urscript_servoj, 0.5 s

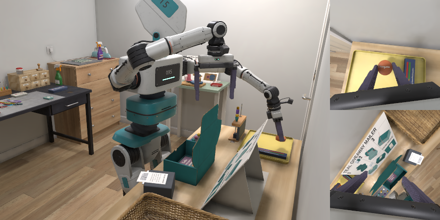R joints 120 28 -91 80 -66 104 -75, 480 -133 391, 4 3 -100, -75 -65 -5, 128. L joints 92 45 -113 67 85 -58 51, 632 405 72, 30 13 -95, 42 -91 0, 52. Torso joints 386. Base. Camera 973 -1104 691, -58 75 -32, 79 61 2
servoj([2.0959, 0.4802, -1.5820, 1.3960, -1.1560, 1.8223, -1.3098]) # right
rq_move(0) # right
servoj([1.6108, 0.7919, -1.9728, 1.1731, 1.4792, -1.0150, 0.8975]) # left
rq_move(152) # left
set_torso([0.386])
set_base([0.000, 0.000, 0.0000])

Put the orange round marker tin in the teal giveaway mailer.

servoj([2.0967, 0.4815, -1.5815, 1.3982, -1.1557, 1.8224, -1.3086]) # right
servoj([1.6550, 0.8405, -1.9950, 1.3587, 1.3944, -1.0501, 1.0291]) # left
rq_move(171) # left
set_base([0.000, 0.000, -0.0003])
